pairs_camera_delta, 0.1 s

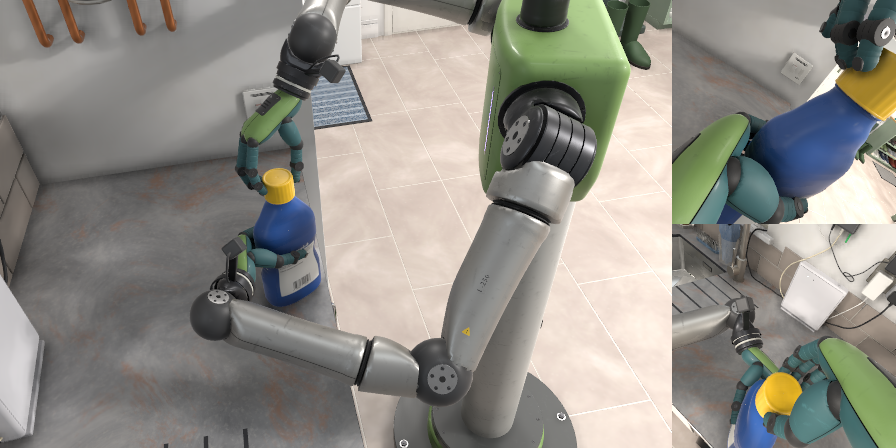R -91 -69 956, 16 86 49, -89 34 -31, 41, tips 16 20 124, 21 77 125, 3 76 126, -12 69 122, -28 87 110. L -84 33 1052, 77 -16 61, 60 52 -61, 54, tips 16 -11 125, 20 -81 125, 3 -80 125, -13 -80 121, -28 -79 109. Camera 1761, -5 -73 -68

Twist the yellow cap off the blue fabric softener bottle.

R: position x=-1 y=+1 z=+2 rotation rx=-1.2 ry=-15.7 rz=-15.4 grip=-15 thumb thumb_x=-2 thumb_y=+38 thumb_z=-14 index index_x=+0 index_y=-25 index_z=-6 middle middle_x=+1 middle_y=-15 middle_z=-4 ring ring_x=+0 ring_y=+0 ring_z=+0 little little_x=+0 little_y=-1 little_z=+0 | L: position x=+0 y=+0 z=+0 rotation rx=-0.3 ry=+0.6 rz=+0.1 grip=-14 thumb thumb_x=+3 thumb_y=-43 thumb_z=-12 index index_x=+0 index_y=+23 index_z=-4 middle middle_x=+0 middle_y=+13 middle_z=-3 ring ring_x=+0 ring_y=+5 ring_z=-1 little little_x=+0 little_y=+3 little_z=+0
